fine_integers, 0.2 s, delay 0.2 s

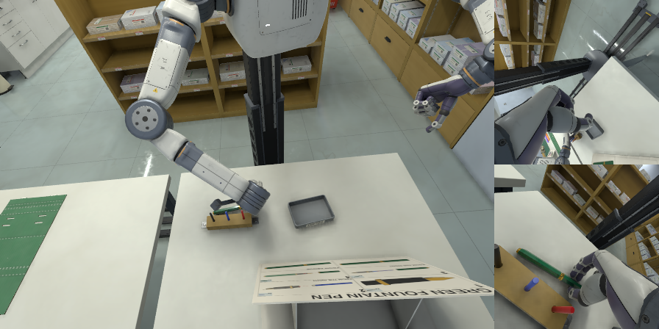R 364 -242 15, 0 0 -100, -99 15 0, 18, tips 15 30 124, 24 63 125, 6 63 126, -10 40 66, -21 39 60. L 441 277 240, 33 -64 -70, 90 0 43, 0, tips 37 -36 122, 21 -42 64, 5 -40 64, -10 -37 59, -22 -37 55. Base. Camera 809 -306 755, -63 12 -76, 31 94 -11
36421,-24185,1495,-20502,23773,53,1798,1497,2978,12439,2392,6276,12533,604,6277,12552,-978,4030,6599,-2134,3916,5954,44103,27705,23957,17959,15207,-2224,0,3725,-3642,12175,2070,-4192,6386,529,-3970,6386,-972,-3744,5905,-2207,-3724,5474,0,0,0

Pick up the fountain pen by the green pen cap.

36405,-24185,1486,-20505,23775,56,0,1499,3155,12365,2393,5650,12536,607,5976,12488,-980,4033,6615,-2103,3922,6010,44092,27711,23951,17959,15208,-2224,0,3729,-3643,12174,2071,-4122,6354,533,-3972,6376,-950,-3725,5858,-2194,-3726,5463,-1,-4,-1
